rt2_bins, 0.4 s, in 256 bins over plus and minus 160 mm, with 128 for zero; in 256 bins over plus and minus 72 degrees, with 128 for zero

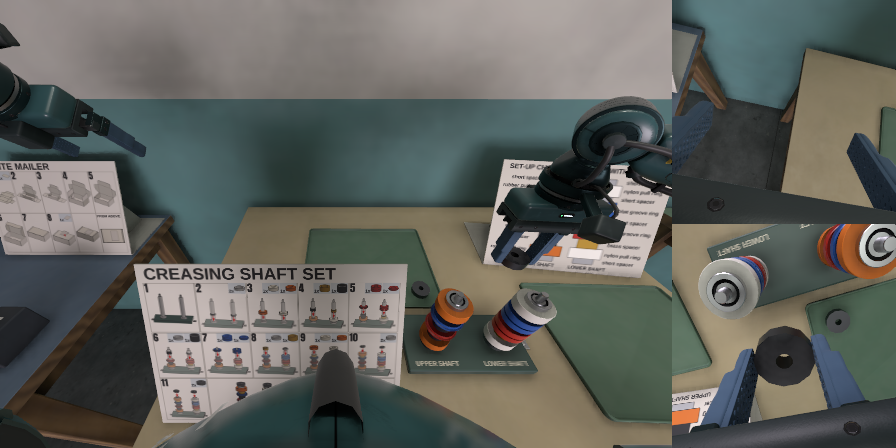R 371 -308 1064, 0 0 -100, 7 100 0, 44. L 502 409 1197, 61 0 -79, 0 -100 0, 110. Base. Head 0 41. Camera 113 0 1362, 75 0 -66, 0 -100 0

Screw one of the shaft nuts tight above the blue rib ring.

0 112 194 130 128 127 147 177 128 128 128 128 128 128 0 128 128 128 128 128
